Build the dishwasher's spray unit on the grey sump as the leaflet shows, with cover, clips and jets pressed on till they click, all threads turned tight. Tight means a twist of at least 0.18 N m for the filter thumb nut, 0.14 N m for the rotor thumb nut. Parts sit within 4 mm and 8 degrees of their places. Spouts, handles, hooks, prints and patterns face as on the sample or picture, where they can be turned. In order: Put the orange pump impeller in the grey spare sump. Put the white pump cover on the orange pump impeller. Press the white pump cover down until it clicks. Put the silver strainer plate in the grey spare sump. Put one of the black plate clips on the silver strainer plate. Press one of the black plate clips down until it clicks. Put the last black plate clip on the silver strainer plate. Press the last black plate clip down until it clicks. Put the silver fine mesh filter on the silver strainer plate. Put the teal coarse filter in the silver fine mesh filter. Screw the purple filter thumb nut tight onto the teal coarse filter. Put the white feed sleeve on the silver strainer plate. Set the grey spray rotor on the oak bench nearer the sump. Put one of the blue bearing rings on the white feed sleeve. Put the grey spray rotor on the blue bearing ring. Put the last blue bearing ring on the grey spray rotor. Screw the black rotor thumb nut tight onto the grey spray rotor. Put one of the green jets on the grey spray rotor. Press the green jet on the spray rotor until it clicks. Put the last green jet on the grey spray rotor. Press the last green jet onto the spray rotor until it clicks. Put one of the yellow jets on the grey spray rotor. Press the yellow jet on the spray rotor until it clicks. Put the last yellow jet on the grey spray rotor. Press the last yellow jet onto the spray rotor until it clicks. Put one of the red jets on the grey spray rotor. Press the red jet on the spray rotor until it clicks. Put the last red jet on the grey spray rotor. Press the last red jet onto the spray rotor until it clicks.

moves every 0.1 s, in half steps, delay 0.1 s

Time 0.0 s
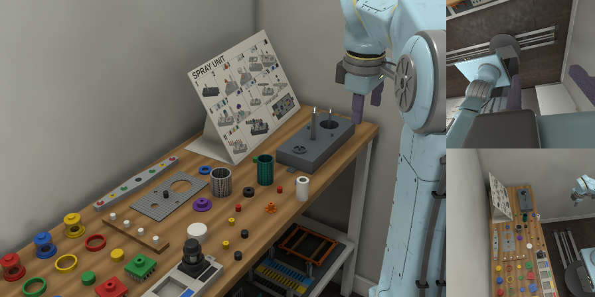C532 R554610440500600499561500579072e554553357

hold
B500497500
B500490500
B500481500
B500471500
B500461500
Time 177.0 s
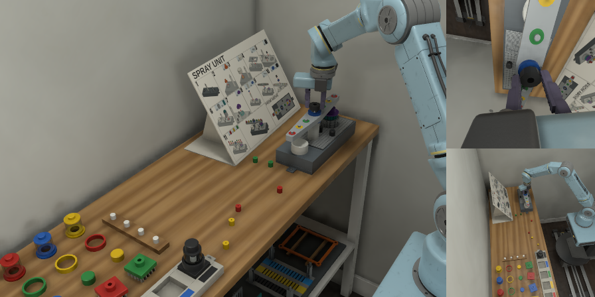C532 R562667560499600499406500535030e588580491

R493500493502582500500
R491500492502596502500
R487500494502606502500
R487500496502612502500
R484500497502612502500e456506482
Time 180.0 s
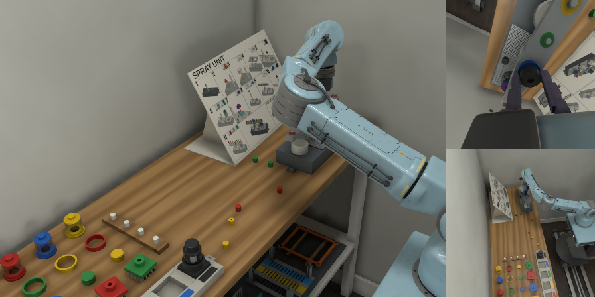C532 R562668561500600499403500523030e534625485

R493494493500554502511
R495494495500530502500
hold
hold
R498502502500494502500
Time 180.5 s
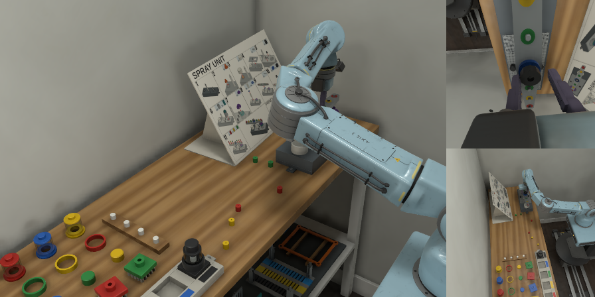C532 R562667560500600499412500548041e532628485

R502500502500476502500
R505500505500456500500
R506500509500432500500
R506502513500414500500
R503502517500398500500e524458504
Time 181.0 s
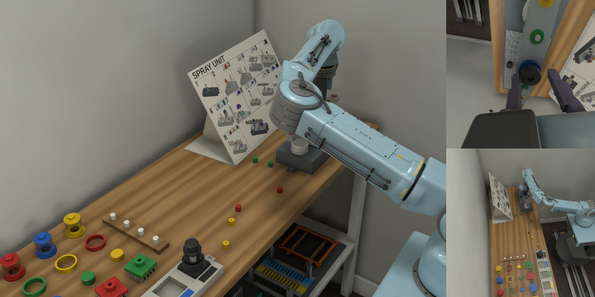C532 R563667561499600499401500511041e536620485

R497500518500388498500e527458507
R493500517500388498500e528456505
R489500516500384498500e530456505
R486500512500386498500e528458503
R484500509500384500500e528460501
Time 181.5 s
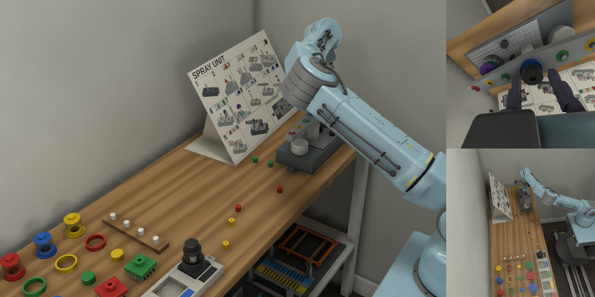C532 R561668566501600499441500419041e543609486

R483500505500386500500
R482500501500384498500
R482500497500384498500
R483500493498384498500
R484500489500386498500
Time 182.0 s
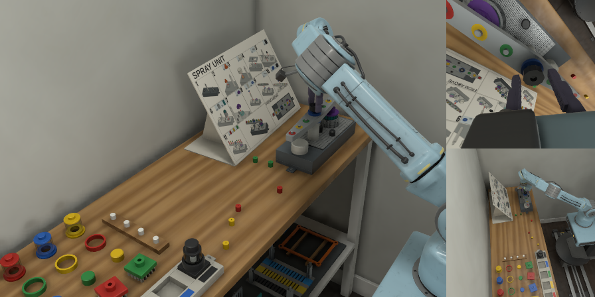C532 R556667566501600500544500410041e551598485

R486500485500386498500e526466490
R491500482500386498500e528466491
R495500483500384498500e534466494
R499498482500384500500e538464495
R502500480498386498500
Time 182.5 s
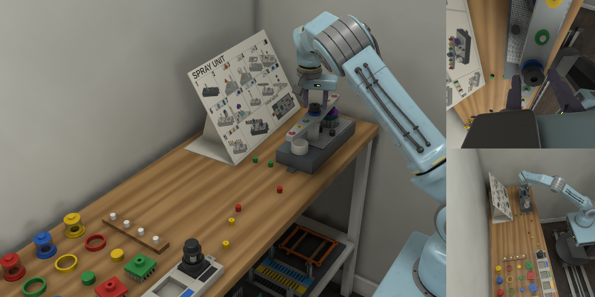C532 R553667562500600502600500497041e560588483

R507502481500386498500
R511500484500384500500
R515500486500384500500
R516500489500386498500
R518500493500388498500
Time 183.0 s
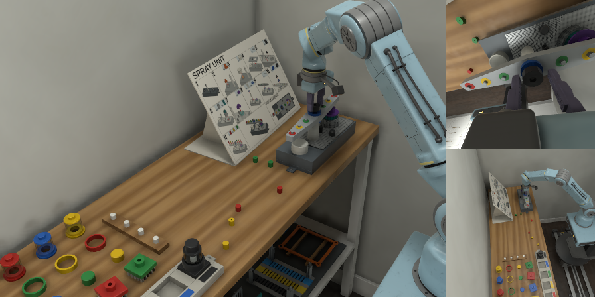C532 R556668557499600501549500587041e573580484

R519500497500390498500
R518500501500390500500e536494513
R517500505498390500500
R515500507500396498500
R512500510500406500500
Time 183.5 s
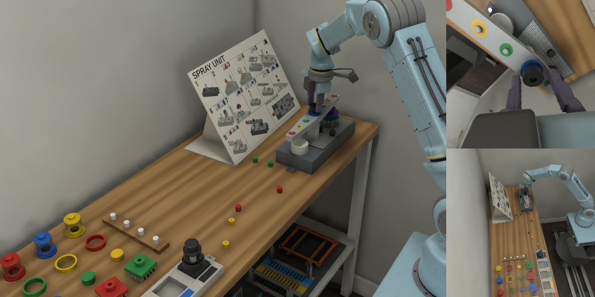C532 R561667557499600499450500587041e583579487

R506500509500422500500
R500502512500440500460
R499500508500464500500
R499500504
R500500500500498500500
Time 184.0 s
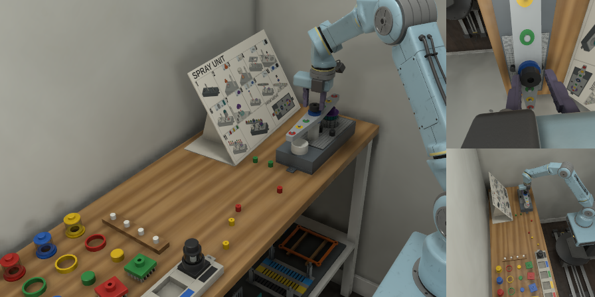C532 R562667560499600499412499547029e587580490

hold
hold
hold
hold
R498502498500522500500
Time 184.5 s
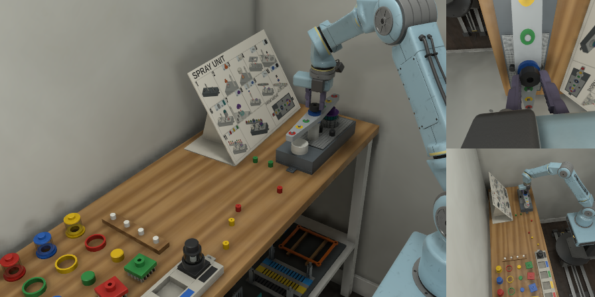C532 R561667560499600499412499547029e587580490

R497502495500546500500
R493502495500568500500
R491502494500584500500
R489502496500598502500
R487502496502606502500e458502482
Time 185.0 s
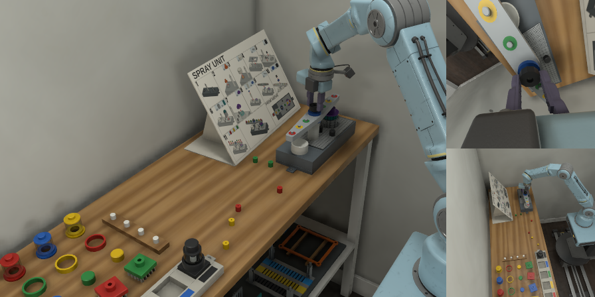C532 R559667558499600500469500595029e582580488

R486502500502612500500
R486502501502614502500
R487500506502614502500
R486500508502616502500
R490500512502614500500
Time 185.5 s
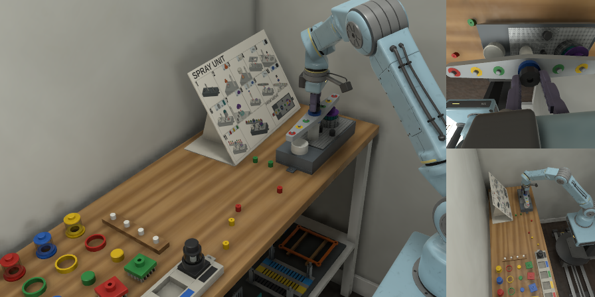C532 R556668559499600501561500579029e570582484

R492500513502614500500e450526493
R493500515502614500500e450528495
R497500516502616500500e456530498
R501500516502618500500e459532501
R503498517502614500500e461534501
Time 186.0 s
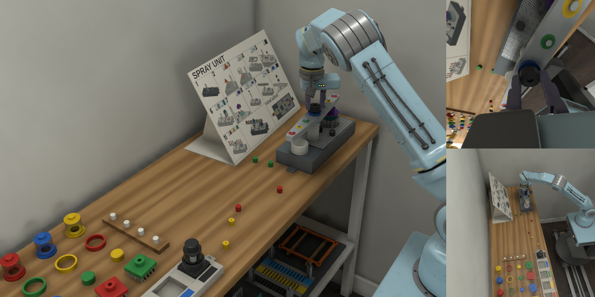C532 R555668562501600500599499483029e558590484

R505498515502616500500e461536503
R508498514502614500500e465536504
R510498510502616500500e465538502
R513498508502616500500
R513498504502614500500
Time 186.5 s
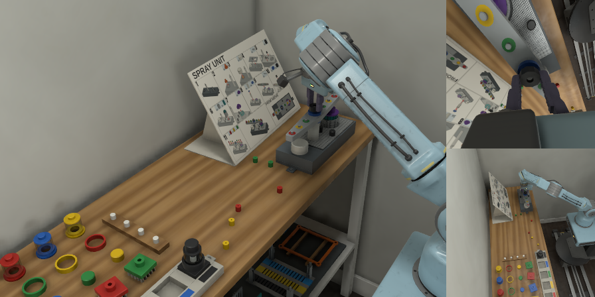C532 R557668565502600499520499402029e548600485

R514498502502616500500
R513498498502614502500
R511496496502614502500e469542501
R509496494502616502500e468548498
R508496491502614502500e472546499
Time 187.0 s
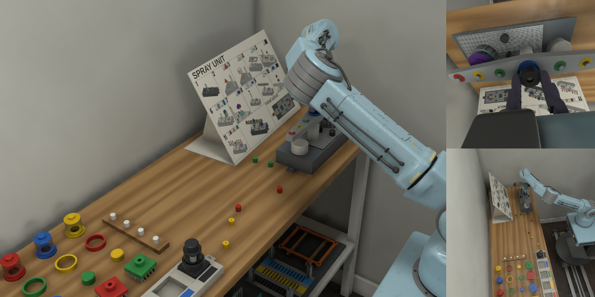C532 R561668564501600498431499428029e541612485

R504496489502616502500
R502496486502614502500
R498496487502608502500
R496496489502594502500
R494496491502576502500
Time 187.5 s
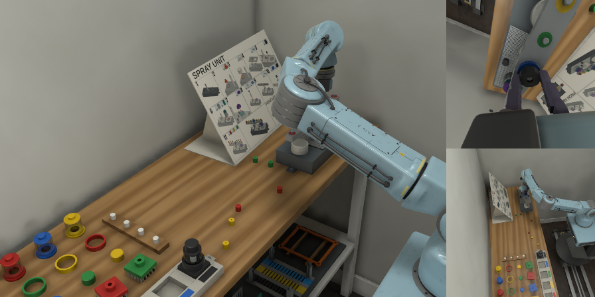C532 R562669561500600498402500520029e534624485

R493496493502558502512
R494496497502534502500
hold
hold
R496498501500496502500
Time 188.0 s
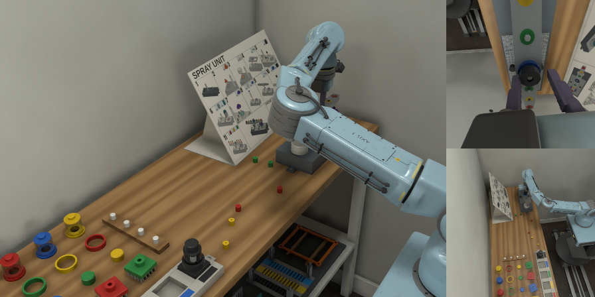C532 R562668560499600499412500548041e533627485

R500498502500478500500e502494500
R506498503500458500500
R507498507500434500500
R506498513500414500500
R501500516500400500500
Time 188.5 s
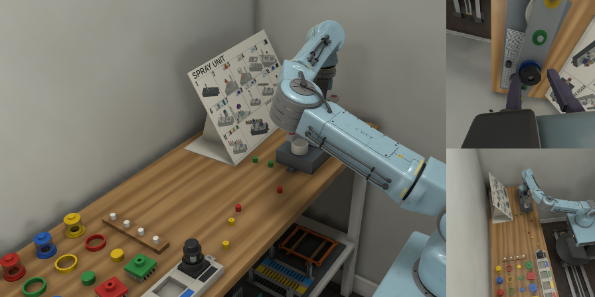C532 R563668562500600499400500494041e535621485

R497502518500390500500
R493500517500386498500e528458505
R491500515500386498500e526462505
R488500512500386498500e528460503
R486500510500384500500e528460501
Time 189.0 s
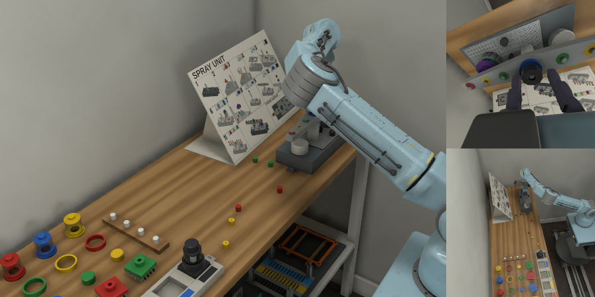C532 R561668566501600499449500414041e543609486

R483500505498386500500
R482500501500386498500
R482500497500386498500
R483500493500384498500
R485500491500384498500
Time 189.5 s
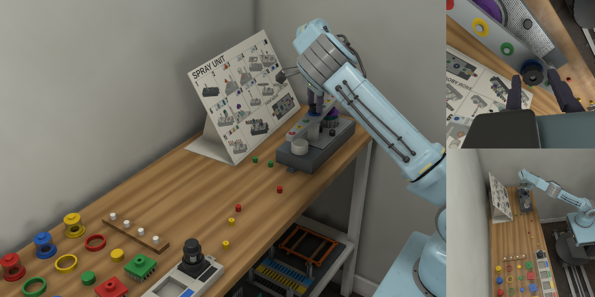C532 R555668565501600501561500421041e551598485

R488500486500386500500e528466493
R491500484498386500500
R493500482500386498500
R499500482500386498500
R501500482500384498500
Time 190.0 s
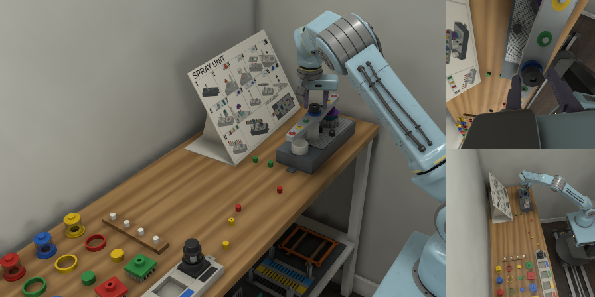C532 R554668561500600501600500506041e560588483

R507500483500384498500
R509500483500384500500e541472499
R513500486500388500500
R514502488500386498500
R518500493500386498500
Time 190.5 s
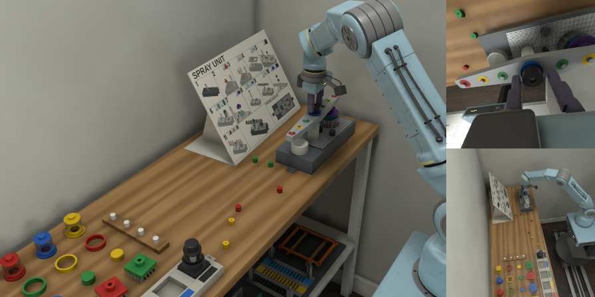C532 R556668557499600501542499591041e572581484

R519500497498384498500
R518500501500386500500
R517500505500392500500
R515500507500398498500
R512500510500406498500
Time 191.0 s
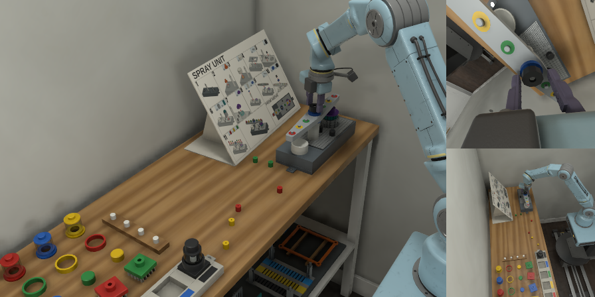C532 R561668558499600500442500582041e584579488

R506500509500422500500e518506513
R500500510498440500460
R497500508498464500500
R499500504500486500500
hold
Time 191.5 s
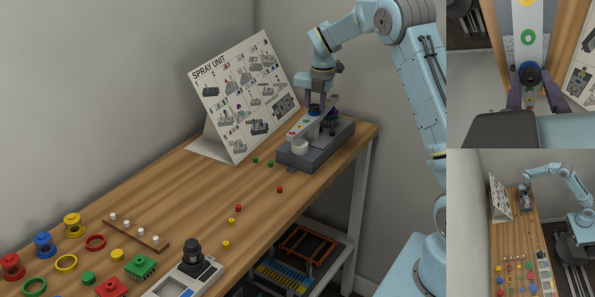C532 R562668560499600499411500546030e587580490

hold
hold
hold
hold
R498502500500522500500
R496502497500546502500
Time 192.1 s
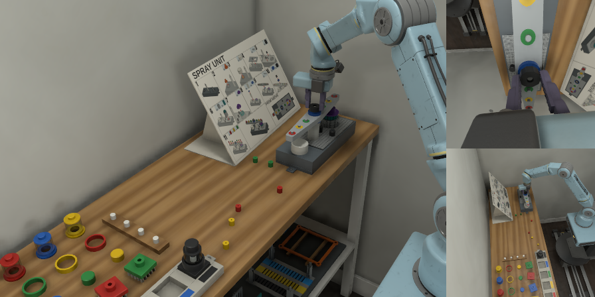C532 R561668560499600499414500552029e586580490

R493502495502568502500
R491502494502586500500
R489502494500600500500
R486502498502608500500
R486502500502612500500
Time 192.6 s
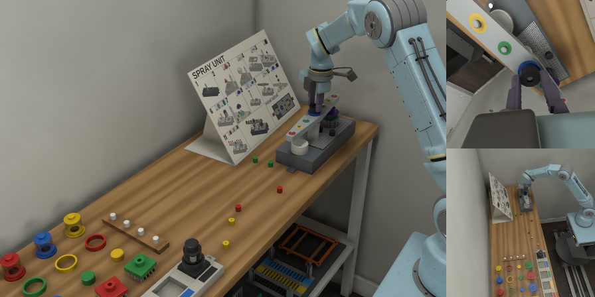C532 R559668558499600500480500598029e579580487

R485502503502614502500e452510485
R485500505502614500500
R486500510502614500500
R488500512502614502500
R491500515502614500500
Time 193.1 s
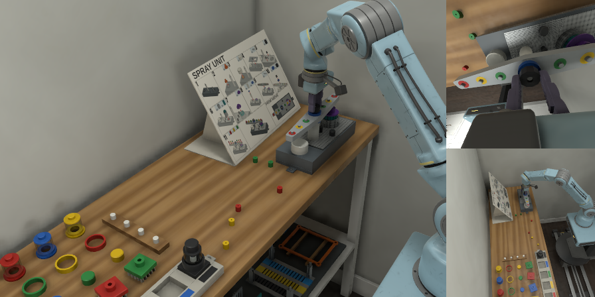C532 R556668559499600501577500564029e567584484

R493500515502614500500
R497500518502614502500e453532500
R499498518502614502500
R503498517502614500500
R505498515502616502500
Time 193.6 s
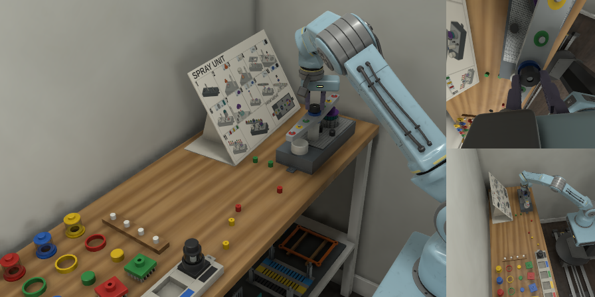C532 R555668563501600500593499464029e556592484

R510498514502616502500
R512498512502616502500
R512498510502612500500e467540504
R513498506502614500500e465542502
R514498502502614500500e469540503
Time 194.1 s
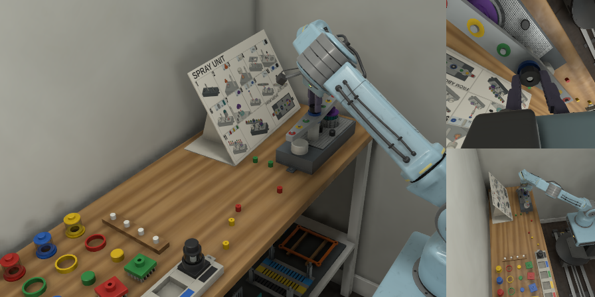C532 R558669565502600499512499401029e547602485

R514496500502614500500e469540501
R513496496502614500500e471540501
R511496494502614500500e472542499
R510496492502616502500e472542497
R506496489502616502500e470546497
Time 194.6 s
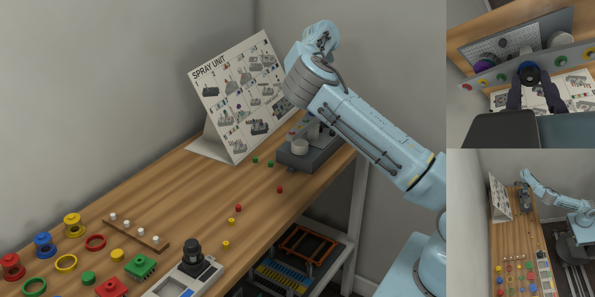C532 R561669564500600498418499443029e539614485

R502496486502614500500
R500496486502616502500
R496496487502612502500
R494494489502604502500
R492494490502594502500
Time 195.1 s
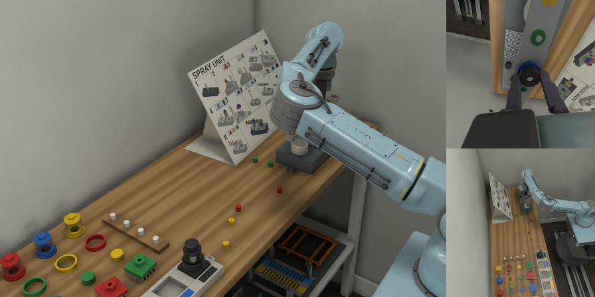C532 R562669560500600498409501542029e533627485

R491494492502576502500
R489494494501560504500
R490496498502534502500
R492496501502514502500
hold
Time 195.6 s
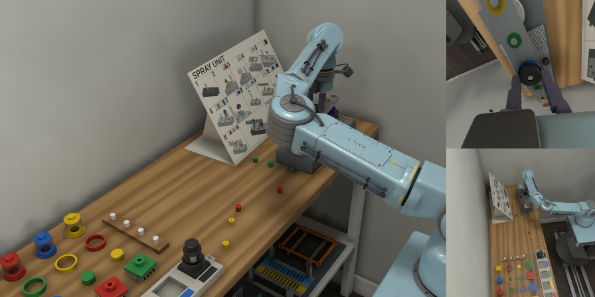C532 R561669559500600499434500575031e531633485

hold
R492496501502502502510
R492496501502502502508e500506502
hold
R493498503
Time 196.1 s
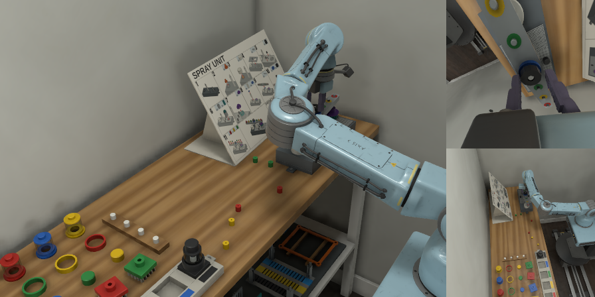C532 R561668559500600499436500576039e531634485

R494490501
R496472499
R494460499500492502500
R489458496500482502500
R483476493500466500500
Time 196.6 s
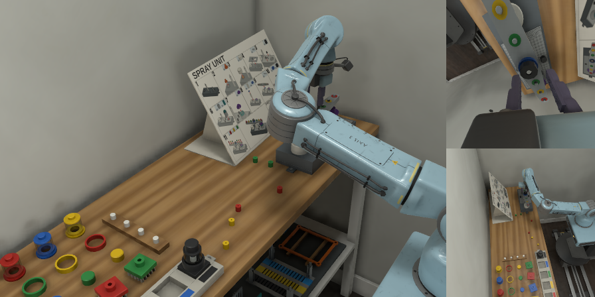C532 R560662558499600499431500572039e532627484

R473494489500444500500
R466508488500430500500
R464512487500426498500
R462514487500426498500
R462514487500426498500
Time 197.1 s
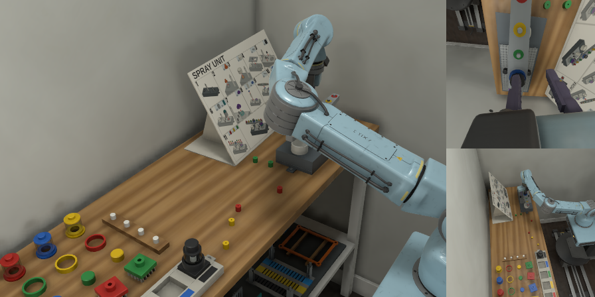C532 R551663555500600499402500519039e530620477

R462514487500428500500
R462514487500428500500e494484477
R462514487502426500486
R462514487502428500500
R464514487500428500500
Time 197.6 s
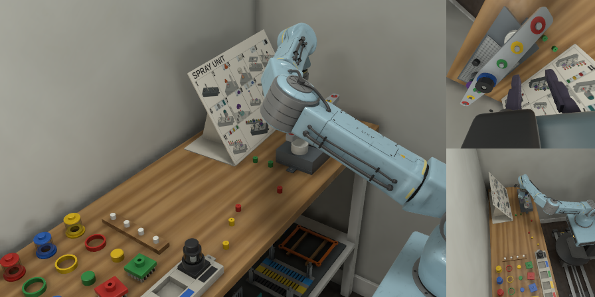C532 R540667551500600500412500452028e529615470

R464514487500428498500
R464516487500428498500
R466518488500428500500
R471520491500428500500e502488490
R473522491500426500500
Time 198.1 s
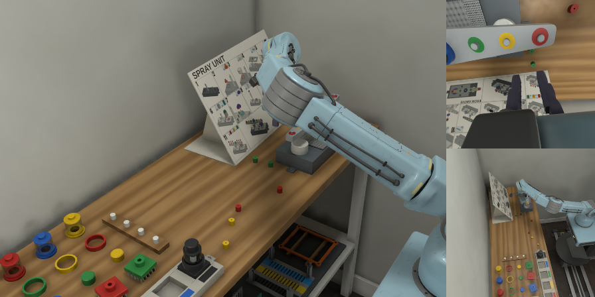C532 R531671548500600500463500407025e530609466

R475542492500444500500
R477568492500472500500
R481586495
R490588498
R498572500
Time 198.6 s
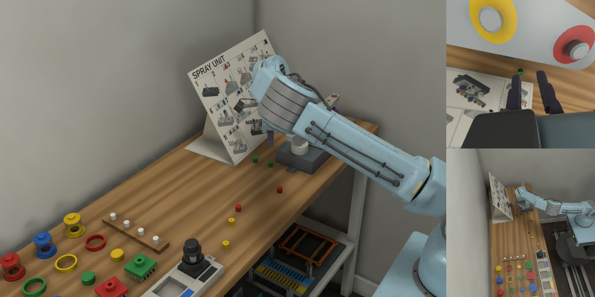C532 R526690546500600500489500401025e526617467

R500546500502500500500
R500526500
R500512500
R500506500
hold
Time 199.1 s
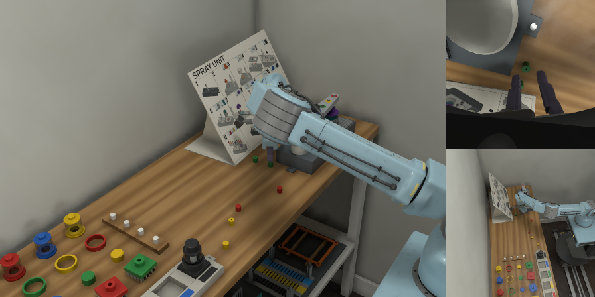C532 R526697546500600501489501401025e525621467

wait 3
R500500500
hold
hold
R500512500
R500524500e493520503
R500528500e492524501
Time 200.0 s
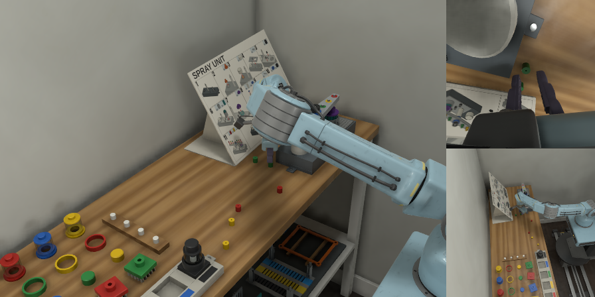C532 R526701546500600500489500401025e524623468

R500526500
R500522500
R500520500
hold
R502504500
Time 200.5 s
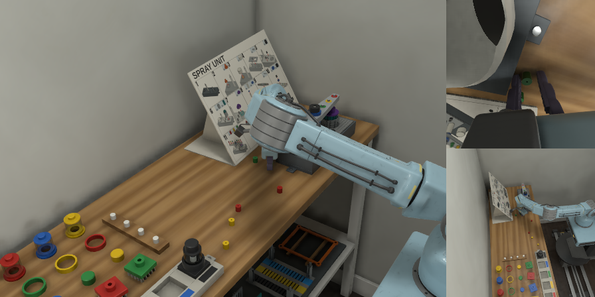C532 R526705546500600500489500401025e523626468

R502502500500500500475
hold
hold
hold
hold
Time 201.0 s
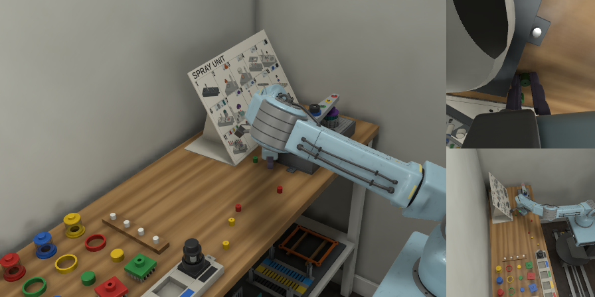C532 R526705546500600500489500401014e523626468

hold
hold
hold
R500486500
R500472500
R500456500
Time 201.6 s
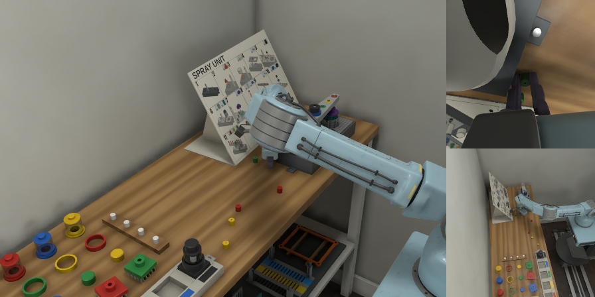C532 R526703546500600500489500401014e523624468

R500446500
R500440500
R500438500
R502434500
R506430503
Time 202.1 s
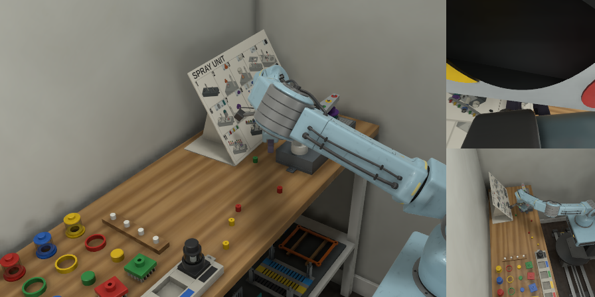C532 R526688546500600501489501401014e527614466

R518426511498492500500e523462506
R535428522498484500500
R551440535500474500500
R561458543500468500500
R569468549500464500500
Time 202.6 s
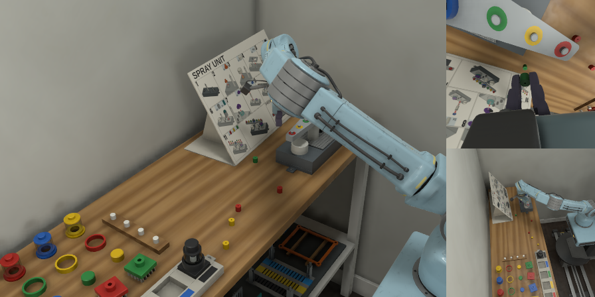C532 R534670552500600500504500400014e537603472

R570470549500464502500
R570470549500464500500
R572470551500462500500
R569476547500464500500
R567482544500466500500
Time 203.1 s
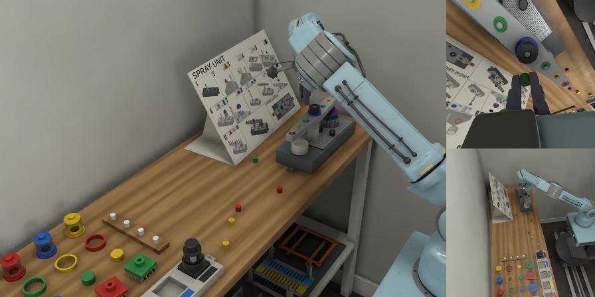C532 R554661566499600499538500408014e552597486

R554508538500472500500
R539532529500480500500e519518532
R520538516502490500500e503518519
R507530505e496514509
R504518501500500500500
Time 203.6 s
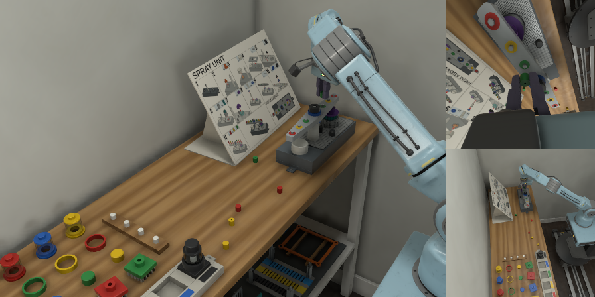C532 R565666573498600500555500417014e558600493

R500512500
hold
hold
hold
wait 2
R500508500
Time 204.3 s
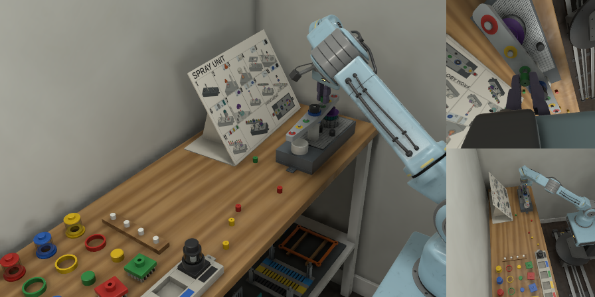C532 R565668573499600499555500417014e557601493

R500514498
R500516498
R500512500
R500512500495504503500
R502510500491506506500
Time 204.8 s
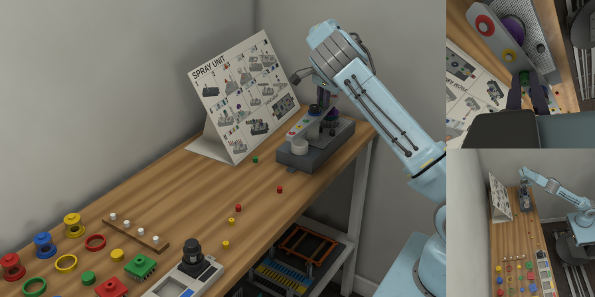C532 R565672573498600498554499416014e557602494

hold
hold
hold
R502500500500500500510
R502500500500500500507
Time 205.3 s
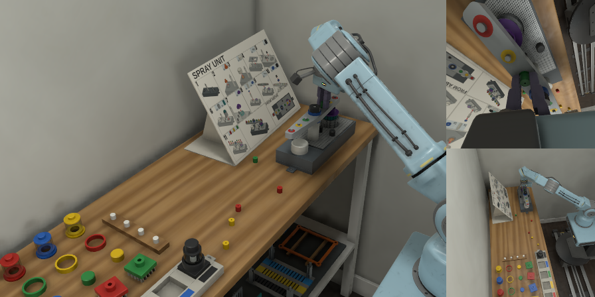C532 R565672573496600495553498415014e558603496

hold
hold
R498496500
R498486502502500498500
R498478502505500497500
